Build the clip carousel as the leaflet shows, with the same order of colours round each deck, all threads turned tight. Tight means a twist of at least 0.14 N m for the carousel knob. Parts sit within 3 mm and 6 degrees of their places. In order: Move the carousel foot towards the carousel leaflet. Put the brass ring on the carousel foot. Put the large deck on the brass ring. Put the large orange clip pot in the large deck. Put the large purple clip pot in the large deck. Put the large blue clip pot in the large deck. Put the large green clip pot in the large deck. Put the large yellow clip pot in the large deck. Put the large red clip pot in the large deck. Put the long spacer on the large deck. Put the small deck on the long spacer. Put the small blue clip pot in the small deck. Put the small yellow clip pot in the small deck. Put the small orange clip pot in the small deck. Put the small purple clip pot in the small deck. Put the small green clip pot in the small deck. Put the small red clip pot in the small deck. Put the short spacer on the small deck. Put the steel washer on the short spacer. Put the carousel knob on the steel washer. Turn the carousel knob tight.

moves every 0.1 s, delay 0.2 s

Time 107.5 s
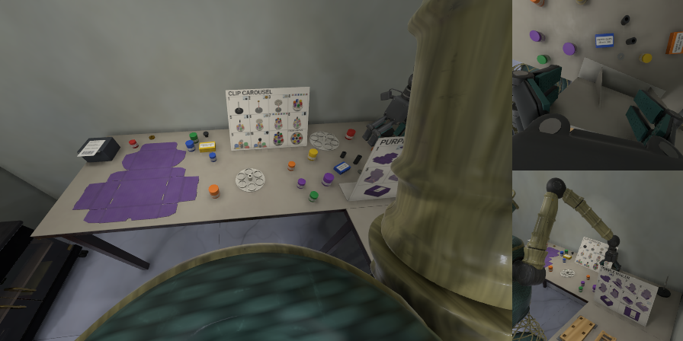C550 R609599362500600500598500520112e533468306

hold
R500498500
R500493500e500493500
R499486500e500485500
R499479499e500480500
R500475499e499478498
R500474500e499478498
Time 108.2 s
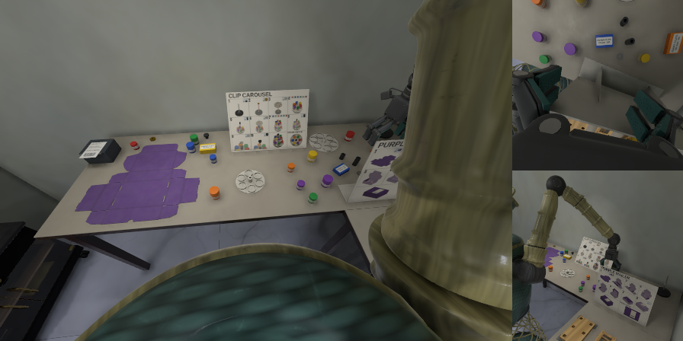C550 R609599362500600500598500520112e533467306

R500476500e499478499
R500479500e500479500
R500480500e500480500
R500480500e500480500
R499480499e500480500
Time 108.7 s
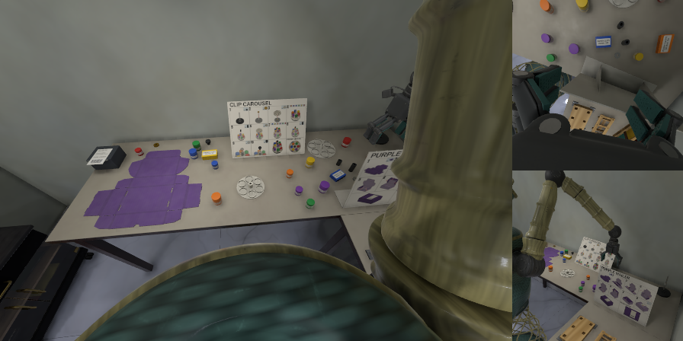C550 R609597363500600500598500520112e532467305

R499480499e500480500
R500481500e501480501
R500480500e500480500
R500480500e500480500
R499482500e501480501
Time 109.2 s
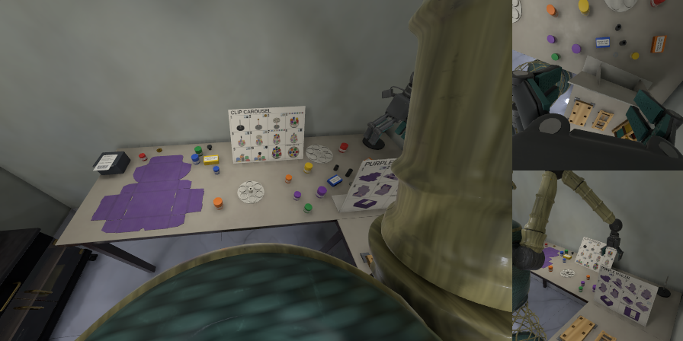C550 R609597362500600500598500520112e532468305

R499488500e502483504
R500495500e501491503
R500499500
hold
hold
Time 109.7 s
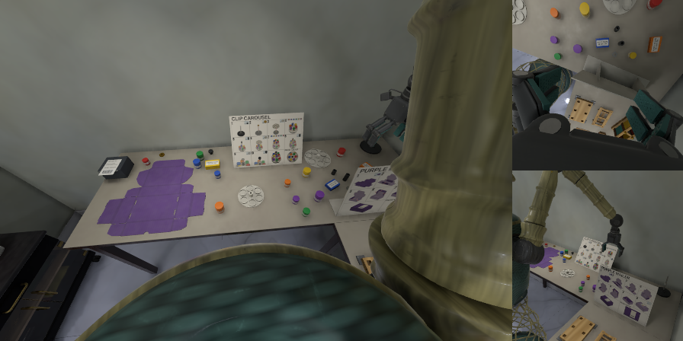C550 R609600362500600500598500520112e533468306

hold
hold
B503500492
B510500477
R501500500 B517499460
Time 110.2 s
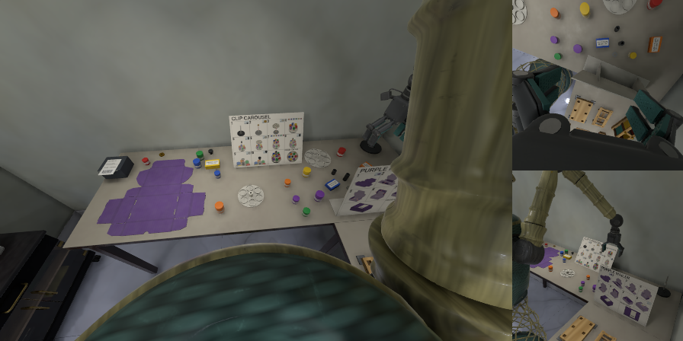C550 R609599363500600500598500520112e533468306

R502501501 B523499447
R502501500 B527499439
R501499499 B528498435
B527498436
B524499445
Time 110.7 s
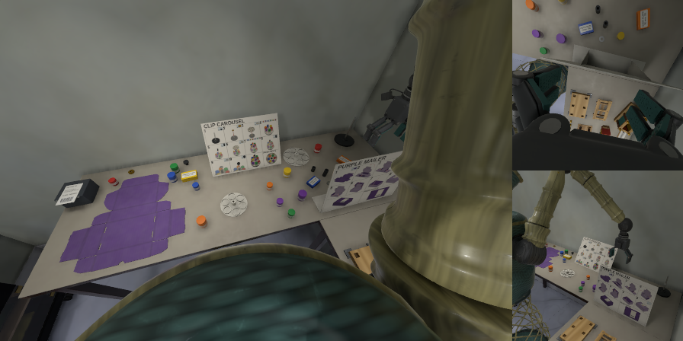C550 R610599362500600500598500520112e533467306

B519499457
R498499500 B513499471
R497499499 B506500487
R497499500
hold
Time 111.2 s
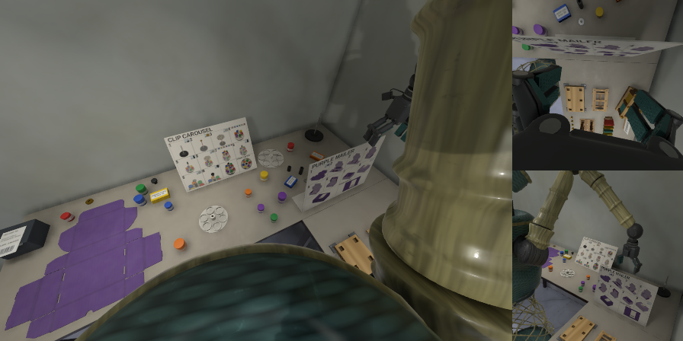C550 R610599362500600500598500520112e533467305

R499499500
hold
hold
hold
hold
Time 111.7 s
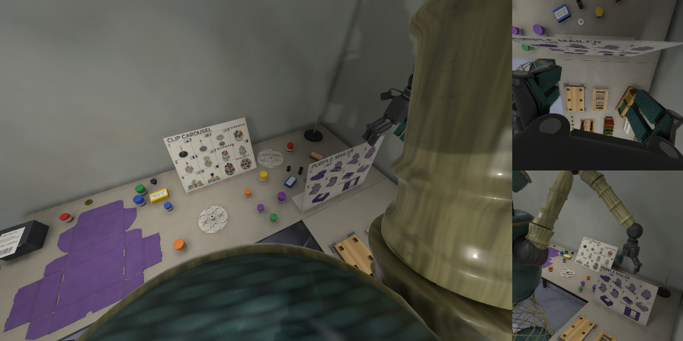C550 R609599362500600500598500520112e533468306

hold
hold
R499498508501501500460
R498497518502502500460
R497503530503503500460
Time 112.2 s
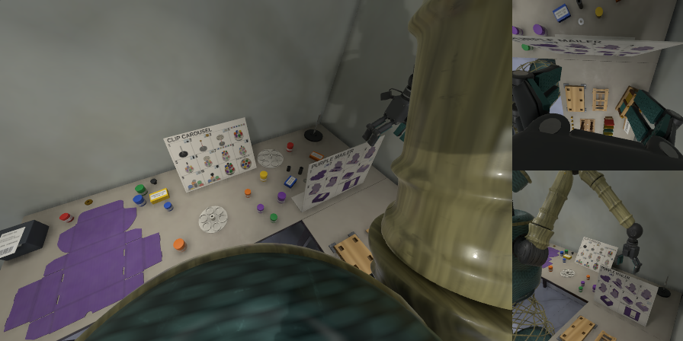C550 R609599364500600501598500519107e533468306

R496511540504503500460e504512521
R496517546505504500468e505516525
R496520549506505500500e507517527
R495521549506505500500e508518527
R495521549506505500500e508519526
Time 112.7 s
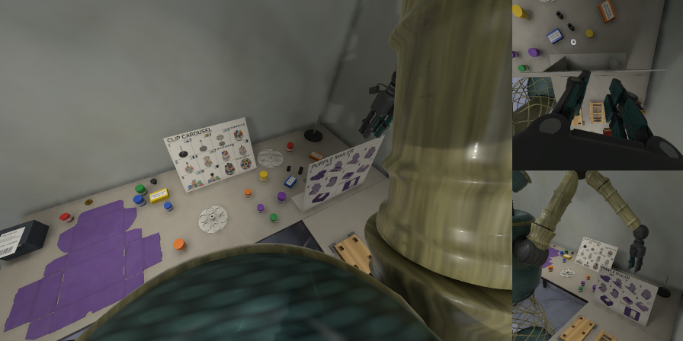C550 R608604383500600507599499513035e534473314

R496521550507504500500e508521526
R496521550507504500500
R495521550507505500500
R496520550506505500500
R496520550506505500500e504527526
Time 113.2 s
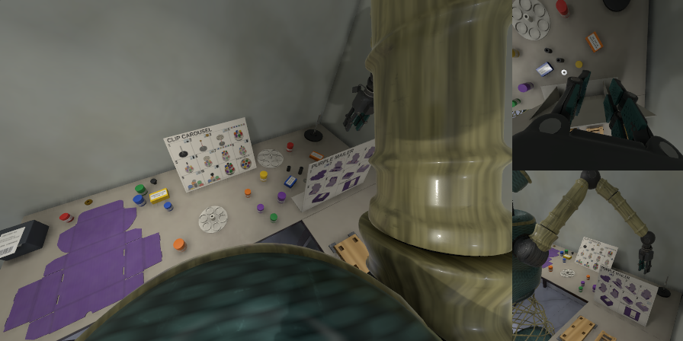C550 R605615410501598517600498504035e538484330

R496521550507505500500e502528525
R495521550507505500500e503529524
R496520549507505499500e504530524
R496520549506505499500e503531523
R496521550506504500500e504534523
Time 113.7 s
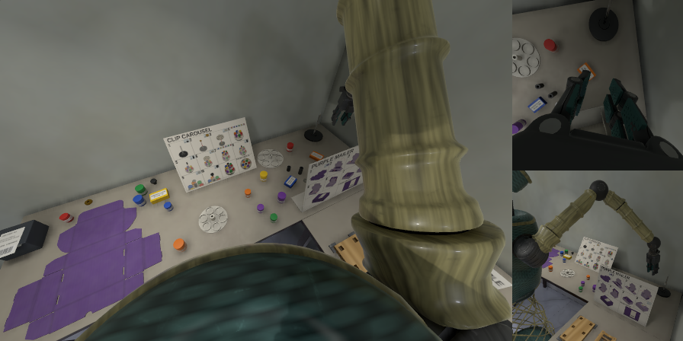C550 R603628440504596528600498494035e540503347

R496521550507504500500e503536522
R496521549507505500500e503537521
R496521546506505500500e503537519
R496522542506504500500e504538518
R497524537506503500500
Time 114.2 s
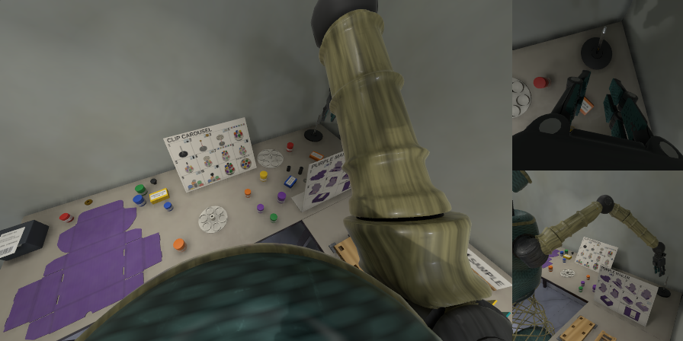C550 R601640467506593537599499485035e541524359

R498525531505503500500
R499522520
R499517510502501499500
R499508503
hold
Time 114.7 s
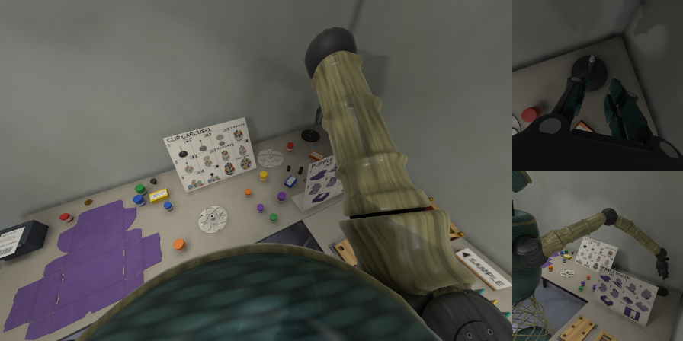C550 R599652481508591542598500481035e543541366

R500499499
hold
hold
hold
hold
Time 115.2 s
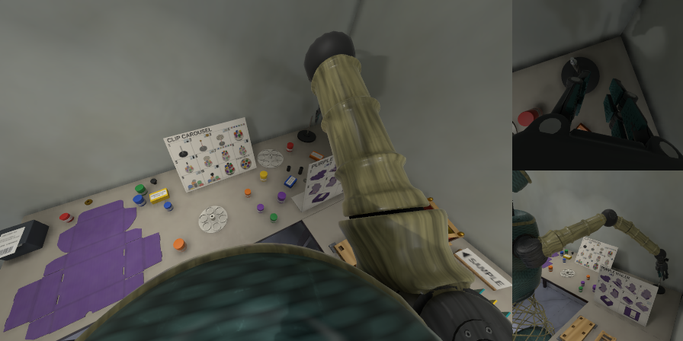C550 R599653481509590542598500480035e543541366

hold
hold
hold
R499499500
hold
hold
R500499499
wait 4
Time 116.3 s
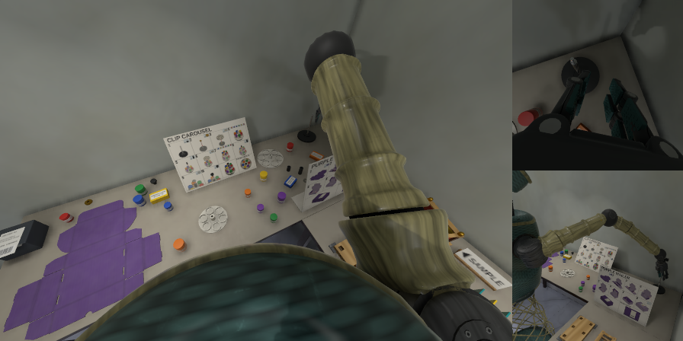C550 R600653481509590542598500480035e543541366

hold
R490499498
R480500496
R472500496e479495496
R471501497e478498497
R481507505e488510502
R494514514e499523507
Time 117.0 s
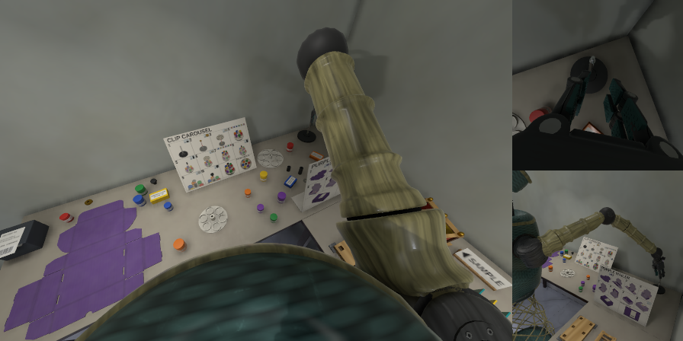C550 R589653480509590543598500480035e536539365

R503518520e507529509
R505517520e510529509
R503515518e511528508
R502512516e509526506
R502509513e508521505
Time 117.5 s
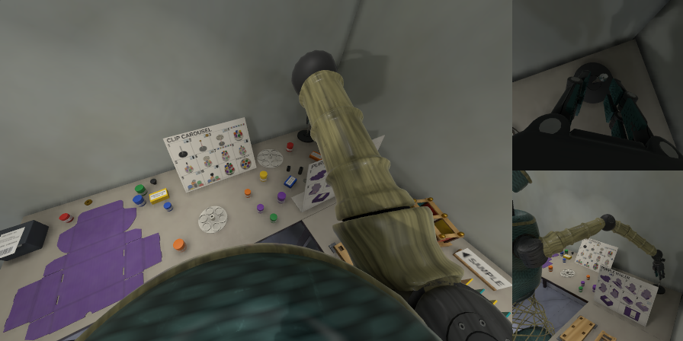C550 R589662489509590542598500480035e538554369

R502507509e506514503
R501503504e503506501
R500500501e501502500
hold
R499499499500500500465
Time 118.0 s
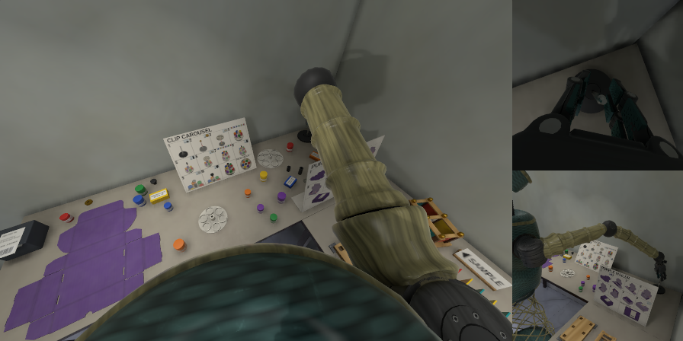C550 R590665494509590542598500480035e541561370

hold
hold
hold
hold
hold
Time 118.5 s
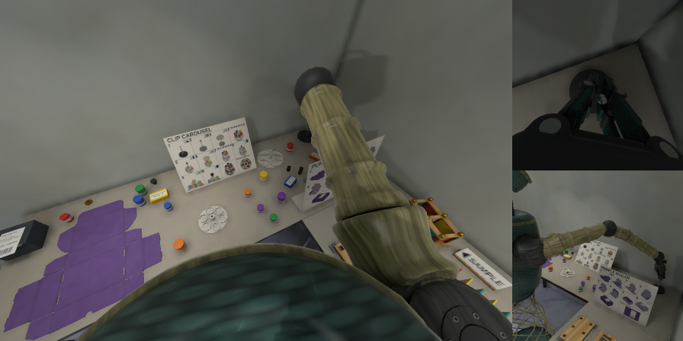C550 R590665494509590542598500480009e541561370

R500495500
R500490500
R500486500
R500482500501500500500
hold
R498487498
R497487497
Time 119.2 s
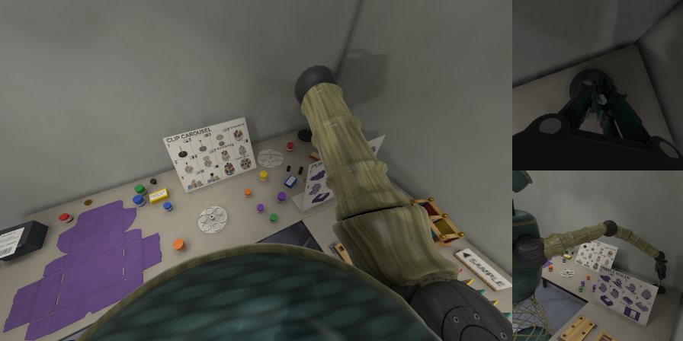C550 R590663493508590542598500480009e540559369

hold
R499490498
R499491497
R498484494
R496475490501499500500
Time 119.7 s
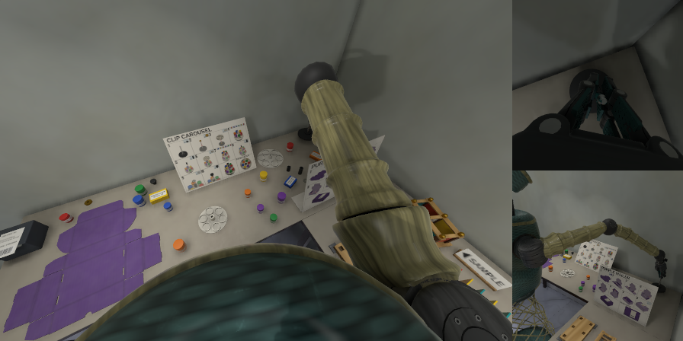C550 R590661494508590542598500480009e540557369

R493464482501498500500
R488459475500498500500e483456487
R479464467499497500500e478455485
R470474461499495500500e478453482
R466482458500494500500e481454480
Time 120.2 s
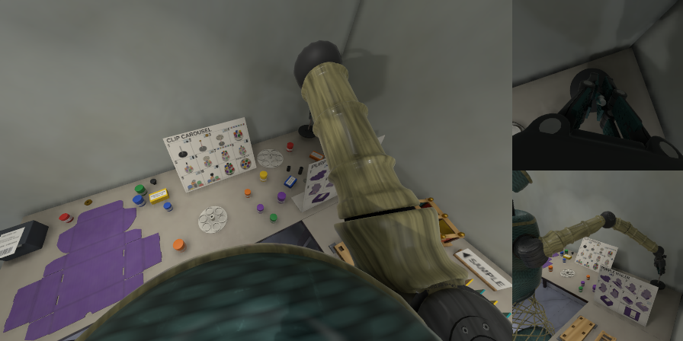C550 R587650487507590544598500483009e536543365

R465487457500494500500
R464491457500494500500
R463492458499494501500
R463493458499494501500
R462494458500494500500e494470480
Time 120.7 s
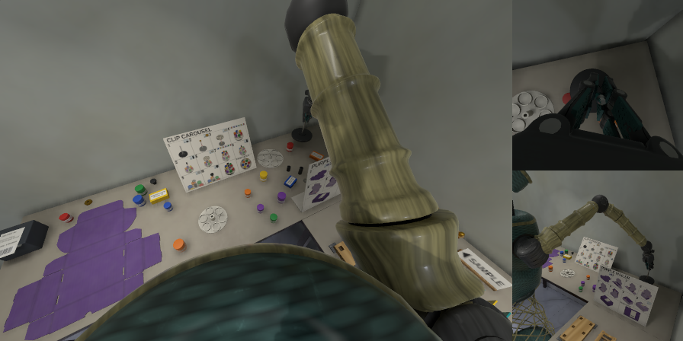C550 R568643464503590544600500494009e526515352

R463494458500494500500
R463494457499494500500
R464494457499494501500
R463494458499494501500
R464494459500494501500
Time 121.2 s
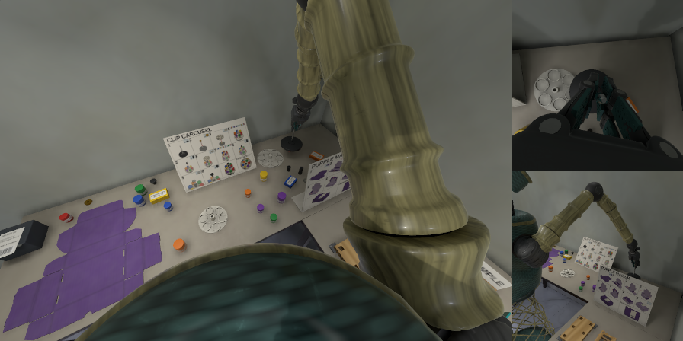C550 R549643442498590544600499505009e528498341

R463494459500494501500
R463494459499494501500
R462495460499494500500
R461496461500494500500
R460496462500494501500e524493495
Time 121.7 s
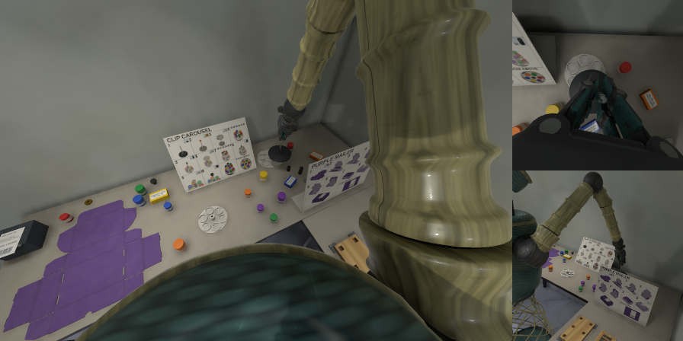C550 R530643423493590543599500515009e536489334

R460496464499494501500
R459496465499494501500
R456496465500494500500
R455496466500494500500e497501499
R456496468500495501500e490502499
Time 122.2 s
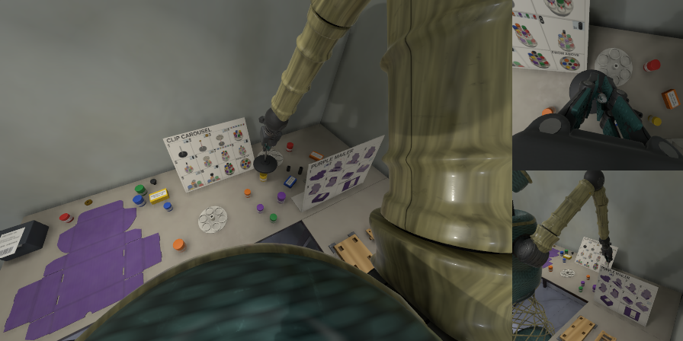C550 R507643402489590542596500526009e544485331

R457497470499495501500
R455497471499494501500
R454497471500494500500
R457500472500495500500e479507500
R461503475500495501500e481510503
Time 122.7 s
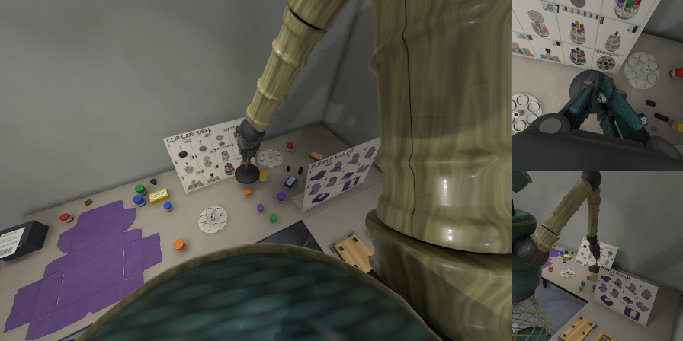C550 R484644388485590541594500535009e536485330

R465507480500495501500
R468511483500496500500
R476516488500498500500
R484519494500498500500
R493517498
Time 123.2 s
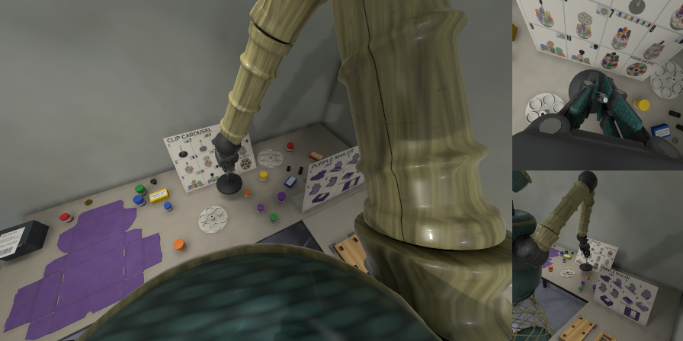C550 R462651375481590539590500544009e523493334

R499511499e506517515
R501503498e508510509
Re502502502
Re499498498
Re498498498
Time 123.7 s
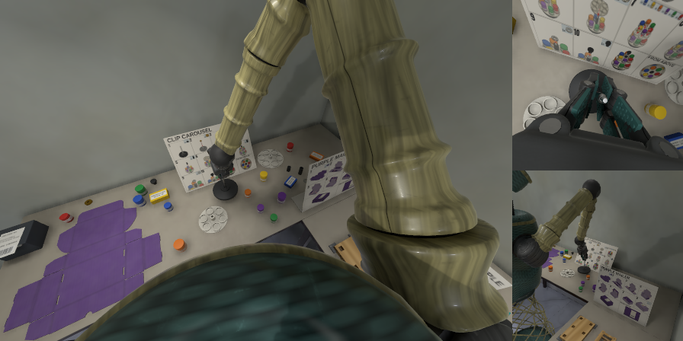C550 R459660375481590539589500545009e523500341

Re498499498
Re498499498
Re498498498
Re498498498
Re498499498
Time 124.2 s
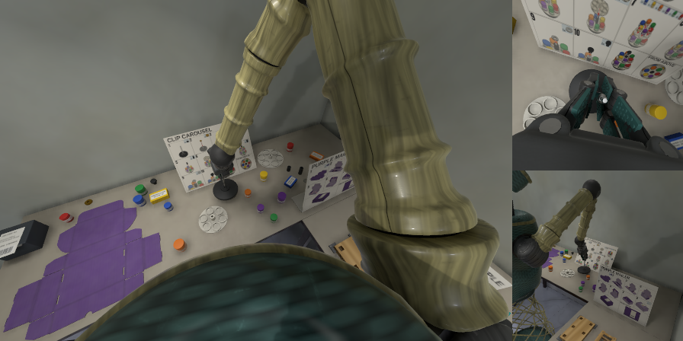C550 R459659375481590539589500545009e523500341

R500495498500500501500e498499497
hold
R501494498
R502497499
R502502501
R502505502
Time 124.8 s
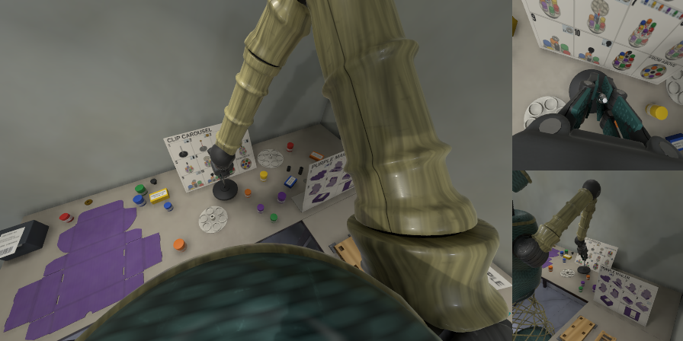C550 R458659375480590539589500545009e523500341

R502505502
R502504500
R501501499
R500499498
hold
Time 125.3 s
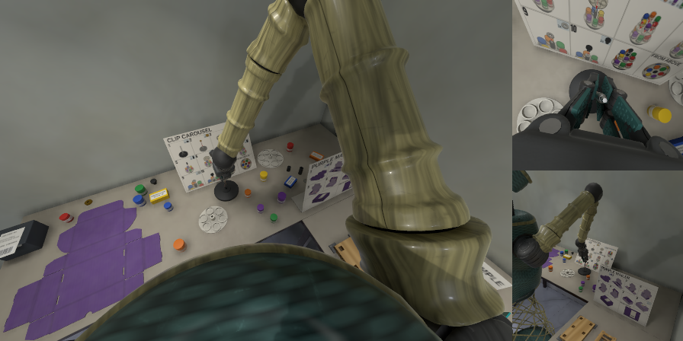C550 R459664376480590539589500545009e524505345

hold
hold
R501500499500500500526
hold
hold
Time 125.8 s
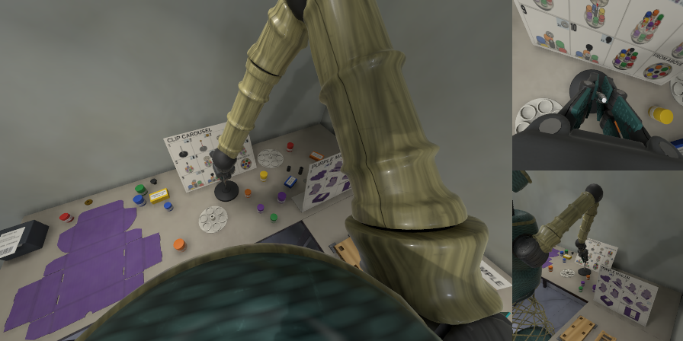C550 R459665376480590539589500545012e524506346

hold
hold
hold
hold
R501492497
R503484494
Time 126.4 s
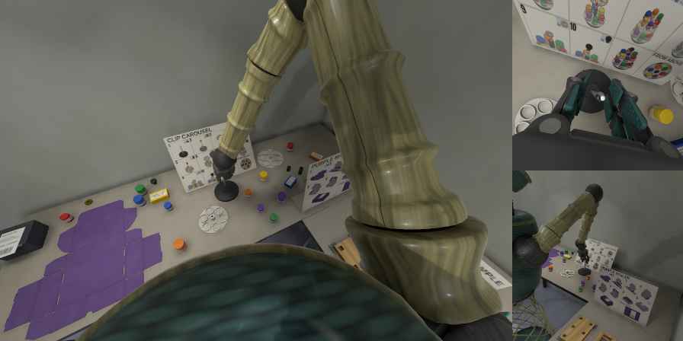C550 R459665376480590539589500545035e524506346

R504478491
R504476490e503476482
R505475490e503475480
R505475491e501474477
R503472493e498472473
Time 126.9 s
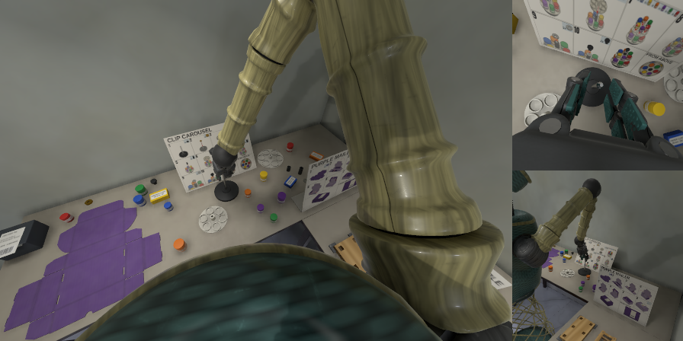C550 R461655372480590539589500545035e526495338

R502471495e495472470
R501476497e493477473
R500484499e492484479
R500492501e494491488
Re497497495
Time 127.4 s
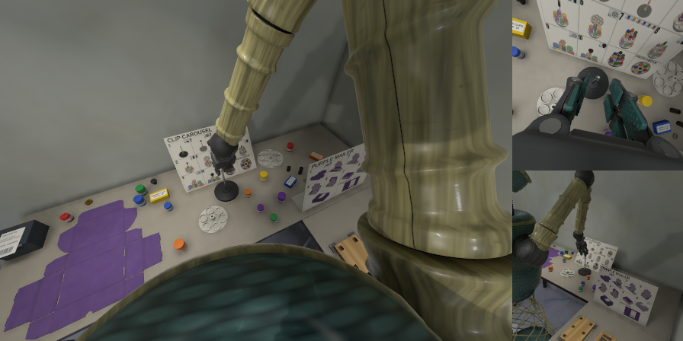C550 R463642370480590539589500545035e524482324

R500500500e499500499
Re500500500
hold
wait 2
B500500505
B499500513
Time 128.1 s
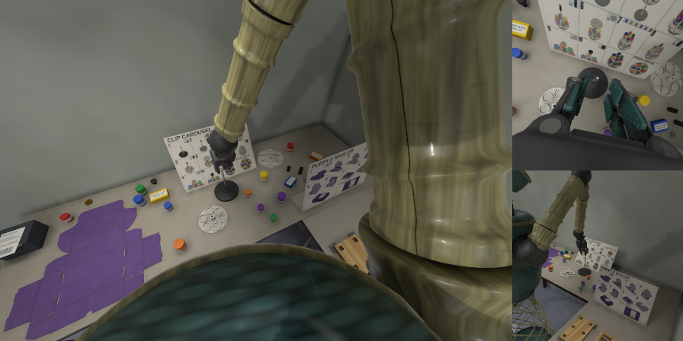C550 R463640370480590539589500545035e524481323

B497500523
R498499499 B496500532
B496500541
B495500549
R499501500e500500500 B494500557
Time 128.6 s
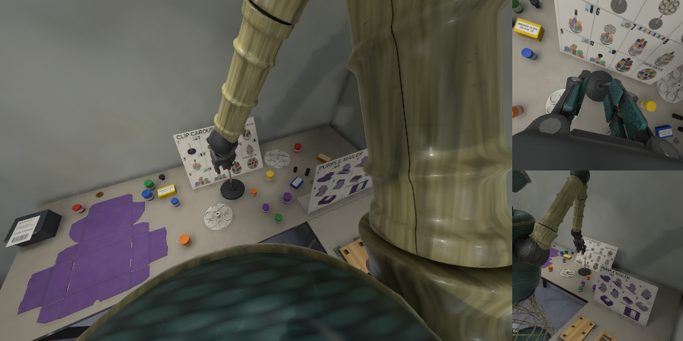C550 R462640370480590539589500545035e521481323

Re500501501 B494500563
B493500569
R499499500 B492499573
B492499577
B492499579
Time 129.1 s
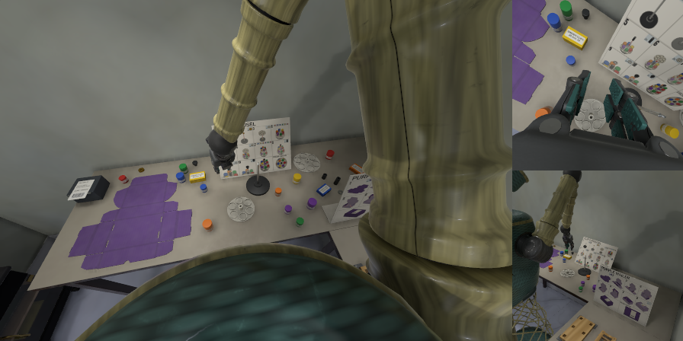C550 R462640369480590539589500545035e520481323

B492499580
B492499580
B492499579
B492499577
B492499573
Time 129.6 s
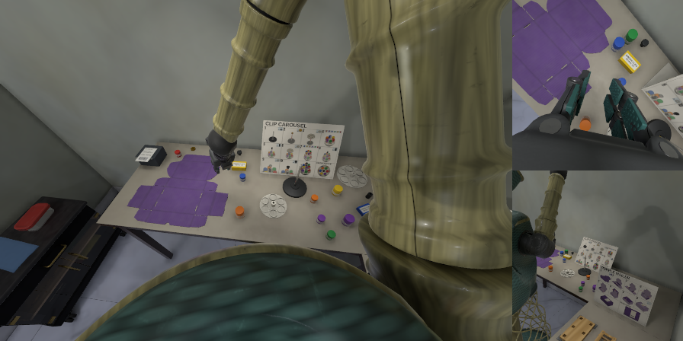C550 R462640369480590539589500545035e519481322

B492499569
B493500564
B494500557
B495500550
R501500500 B496500542
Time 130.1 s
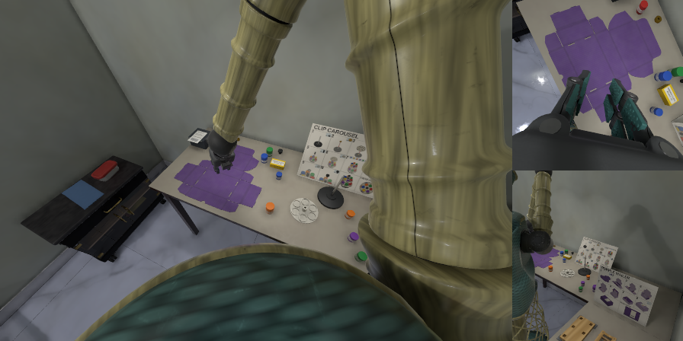C550 R462640370480590539589500545035e521481323

B497500534
R501500500 B497500525
B498500515
R502500500 B500500506
hold
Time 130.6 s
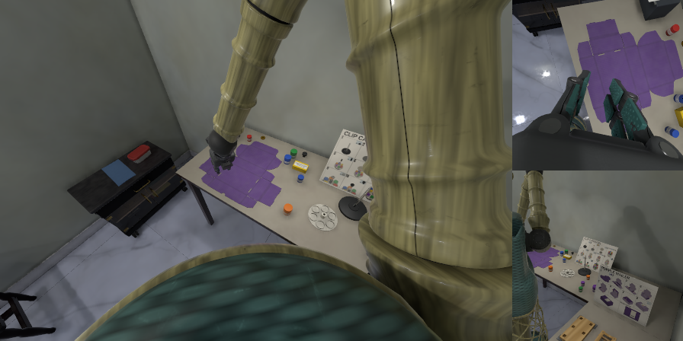C550 R462640369480590539589500545035e523481323

hold
hold
R499499499
hold
hold
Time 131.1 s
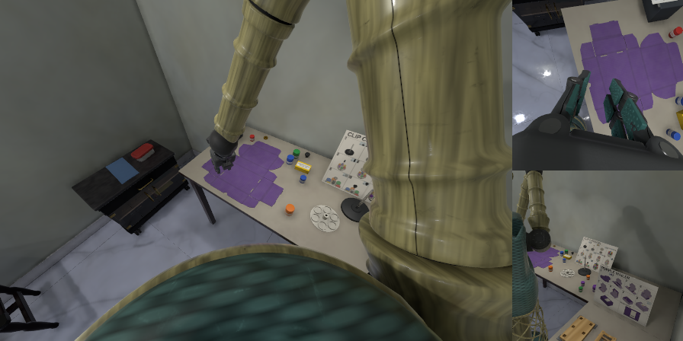C550 R463640370480590539589500545035e524481323

hold
Re507502505
Re515505511
Re519507513
R501500501500500500516e519507513
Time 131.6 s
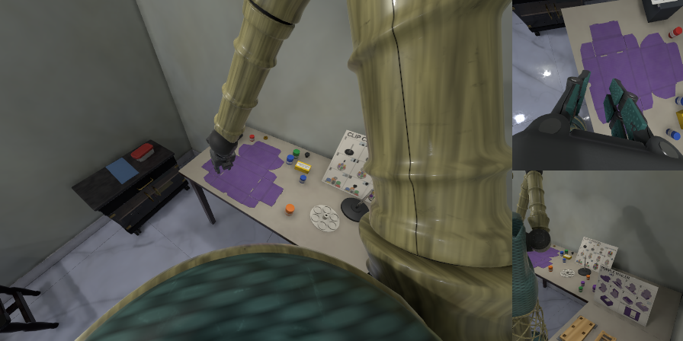C550 R463640370480590539589500545035e527482325

R502497506500501500500e513503507
R505495513500503501500e506499500
R510499524498506502500e505501502
R515505535496509502500e512509513
R519512543494510503500e514515519
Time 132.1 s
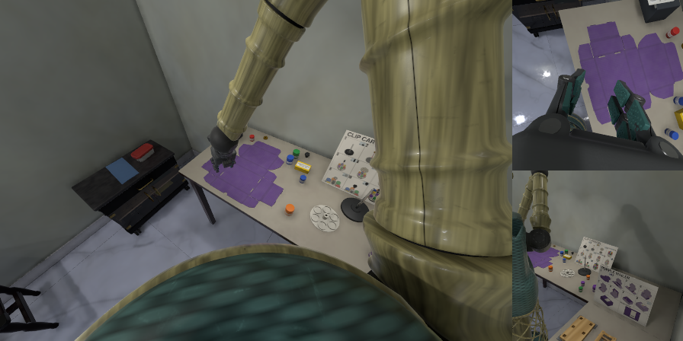C550 R464639372480590540590501543051e532484328

R520516546492511504500e520521524
R519515547491512505500e542533535
R520514547490512504500e561544541
R522516547490511503500e559549537
R521517547491511503500e547548530
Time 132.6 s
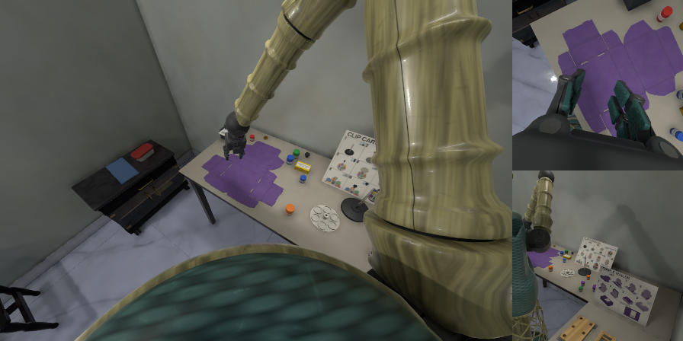C550 R474645395482593532597511524051e545494340

R519515546493511501500e532543524
R519515545495511500500e518536519
R519515546497511498500e505530515
R520516547499511497500e495526513
R520516547502511495500e485520511
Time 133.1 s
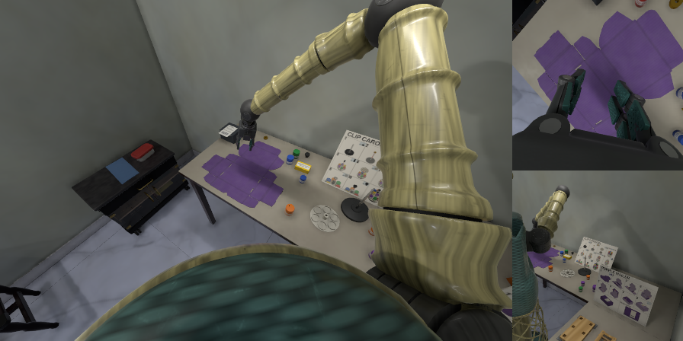C550 R486655423485597519599516498051e568523358

R520515547505510494500e477515509
R519514547508510493500
R519515547510511492500
R520515548512511491500
R520515547513511491500e454514505
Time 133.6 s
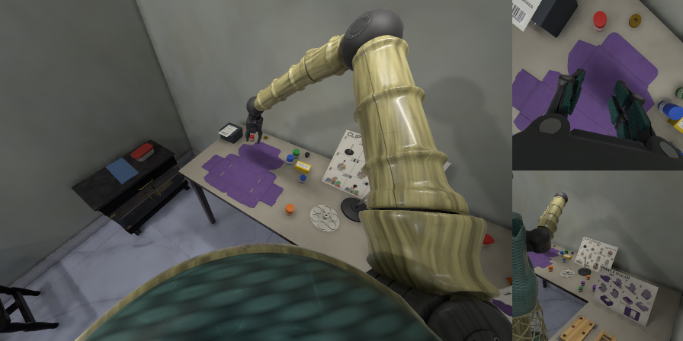C550 R498664450499596526597507479051e557533364

R518513546514511491500
R518512545515511491500
R518513544515510492500
R517514544514510493500
R516515540512509494500
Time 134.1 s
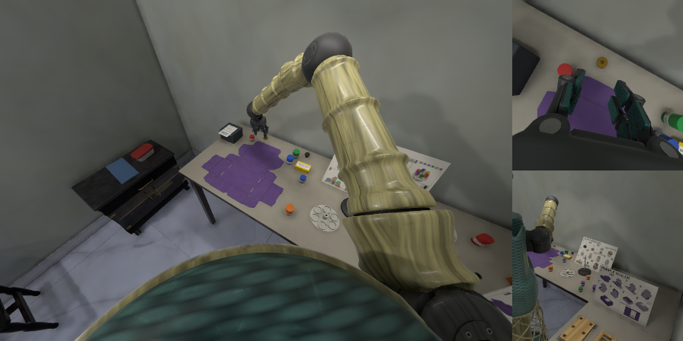C550 R509672475521587545591499459051e537547367

R513517534510507495500
R507516522506504497500e485535503
R503516510503502499500
R499509503
hold
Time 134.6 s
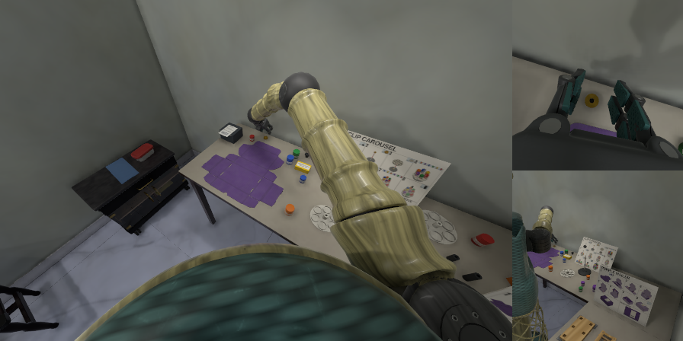C550 R517681491534578553585499447051e530565369

hold
hold
hold
R500505498
R500511497
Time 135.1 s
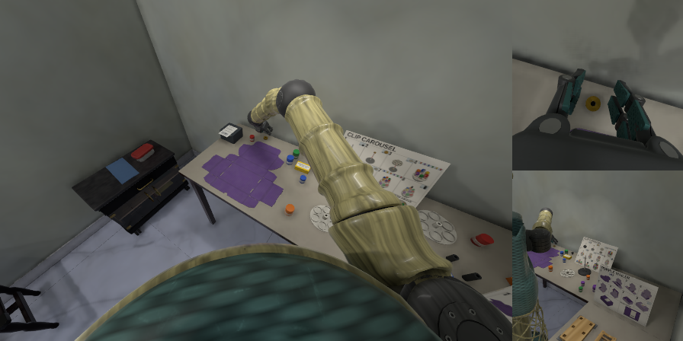C550 R516684492534577554585500447051e528568369

R500515497
R500514498
R500511499
R500507500
R500503500
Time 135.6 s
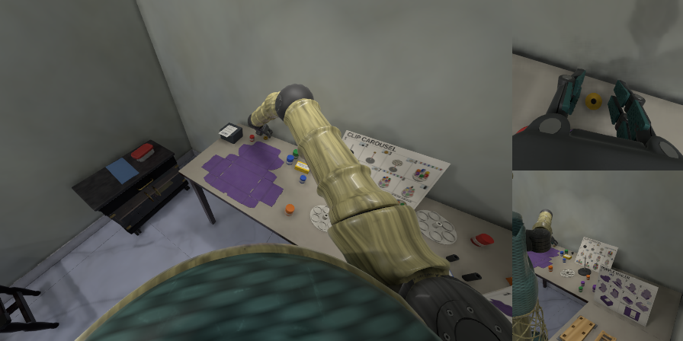C550 R517690491534577554585500447051e528572369

hold
hold
R500499499500500500472
hold
hold
